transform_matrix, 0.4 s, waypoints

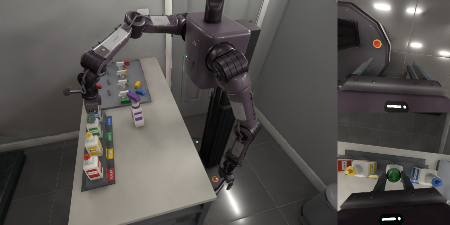R 638 53 1010, 24 4 -97, 18 -98 0, 41. L -58 281 445, -1 0 -100, 0 100 0, 110. Base. Camera 453 742 1625, -20 -70 -69, -96 27 0
right matrix: 0.954 0.180 0.239 0.638 0.174 -0.984 0.044 0.053 0.243 0.000 -0.970 1.010; gripper: 0.041
left matrix: -1.000 0.000 -0.013 -0.058 0.001 1.000 -0.004 0.281 0.013 -0.004 -1.000 0.445; gripper: 0.110
base: 0.000 0.000 0.000

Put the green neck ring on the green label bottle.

right matrix: 0.954 0.180 0.239 0.638 0.174 -0.984 0.044 0.053 0.243 0.000 -0.970 1.002; gripper: 0.031
